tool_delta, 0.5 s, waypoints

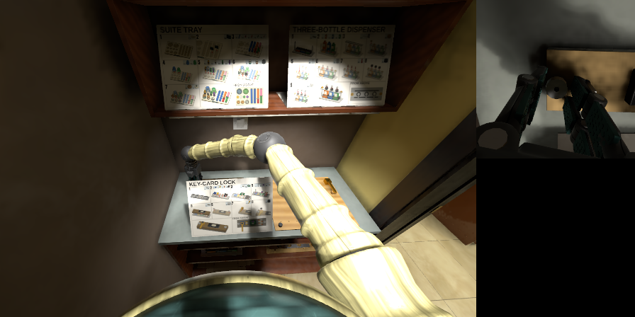R -266 775 673, 0 100 0, 98 0 -21, 34. Base. Camera 843, 0 65 76, 100 0 0

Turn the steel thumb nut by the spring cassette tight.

R502500500500500490497 B500500500
